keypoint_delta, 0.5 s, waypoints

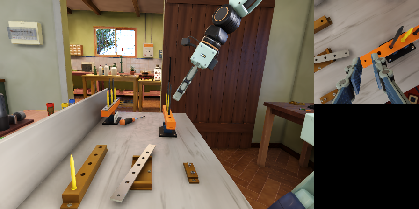R 82 96 606, -47 88 11, 23 0 97, 22. Base. Camera 293, 1 22 98, 100 -3 0

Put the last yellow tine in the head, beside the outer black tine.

R384535358504501480491501482 B500500500
